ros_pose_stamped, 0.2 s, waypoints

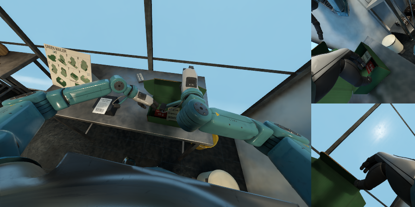R 477 -43 294, 71 -1 -70, 70 -1 71, 38, tips 15 20 125, 21 73 126, 4 73 126. L 435 114 104, 21 -10 -97, 3 99 -10, 37, tips 15 -21 124, 21 -73 125, 4 -73 125. Base. Head 11 53. Camera 110 14 595, 59 11 -80, 19 -98 0
right_pose: {position: {x: 0.4769, y: -0.0429, z: 0.2941}, orientation: {x: 0.656, y: 0.650, z: 0.271, w: 0.273}}
right_gripper: {position: 0.0375}
right_thumb: {thumb_x: 0.0153, thumb_y: 0.0203, thumb_z: 0.1245}
right_index: {index_x: 0.0215, index_y: 0.0728, index_z: 0.1258}
right_middle: {middle_x: 0.0035, middle_y: 0.0729, middle_z: 0.1256}
left_pose: {position: {x: 0.4353, y: 0.1143, z: 0.1042}, orientation: {x: 0.011, y: 0.993, z: -0.051, w: 0.106}}
left_gripper: {position: 0.0374}
left_thumb: {thumb_x: 0.0154, thumb_y: -0.0208, thumb_z: 0.1239}
left_index: {index_x: 0.0215, index_y: -0.0731, index_z: 0.1250}
left_middle: {middle_x: 0.0044, middle_y: -0.0734, middle_z: 0.1252}
base: {forward: 0.0000, left: 0.0000, turn_left: 0.000}
head: {pan: 0.191, tilt: 0.927}

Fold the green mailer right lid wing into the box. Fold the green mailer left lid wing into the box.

right_pose: {position: {x: 0.4744, y: -0.0429, z: 0.2958}, orientation: {x: 0.656, y: 0.649, z: 0.270, w: 0.274}}
right_thumb: {thumb_x: 0.0153, thumb_y: 0.0204, thumb_z: 0.1245}
right_index: {index_x: 0.0215, index_y: 0.0729, index_z: 0.1258}
right_middle: {middle_x: 0.0036, middle_y: 0.0730, middle_z: 0.1256}
left_pose: {position: {x: 0.4350, y: 0.1143, z: 0.1075}, orientation: {x: 0.011, y: 0.993, z: -0.052, w: 0.105}}
left_gripper: {position: 0.0378}
left_thumb: {thumb_x: 0.0150, thumb_y: -0.0202, thumb_z: 0.1242}
left_index: {index_x: 0.0214, index_y: -0.0737, index_z: 0.1256}
left_middle: {middle_x: 0.0044, middle_y: -0.0734, middle_z: 0.1251}
base: {forward: 0.0002, left: 0.0001, turn_left: 0.000}
